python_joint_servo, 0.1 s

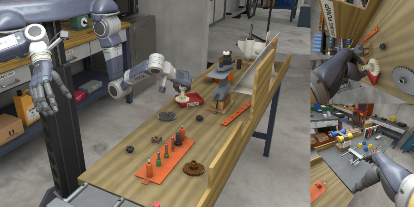R joints 60 91 -73 133 52 -102 122, 443 -221 324, 40 24 -88, 64 -77 8, 96, tips 15 -12 123, 21 106 124, 4 106 125, -13 107 122, -28 104 102. L joints 18 12 -12 110 -47 -101 5, 371 409 141, -42 45 -79, -74 -68 0, 7, tips 15 -31 124, 15 -61 125, 6 -45 63, -11 -43 56, -22 -42 51. Torso joints 594. Base. Camera 1270 -583 735, -66 60 -44, 68 73 -2
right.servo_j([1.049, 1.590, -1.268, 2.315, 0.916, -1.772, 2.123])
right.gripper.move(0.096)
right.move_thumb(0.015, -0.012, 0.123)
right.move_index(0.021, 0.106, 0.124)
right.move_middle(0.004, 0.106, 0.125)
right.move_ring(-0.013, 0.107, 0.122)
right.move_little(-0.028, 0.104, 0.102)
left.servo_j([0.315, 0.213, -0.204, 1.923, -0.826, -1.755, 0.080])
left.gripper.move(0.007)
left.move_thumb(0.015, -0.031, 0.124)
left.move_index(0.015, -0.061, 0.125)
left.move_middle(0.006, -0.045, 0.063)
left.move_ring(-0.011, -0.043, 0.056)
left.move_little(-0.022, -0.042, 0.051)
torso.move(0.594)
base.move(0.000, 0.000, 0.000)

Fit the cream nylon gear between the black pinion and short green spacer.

right.servo_j([1.050, 1.588, -1.270, 2.316, 0.914, -1.771, 2.123])
left.servo_j([0.243, 0.262, -0.288, 1.891, -0.824, -1.810, 0.112])
left.gripper.move(0.000)
left.move_thumb(0.016, -0.040, 0.121)
left.move_index(0.017, -0.051, 0.122)
left.move_ring(-0.010, -0.043, 0.056)
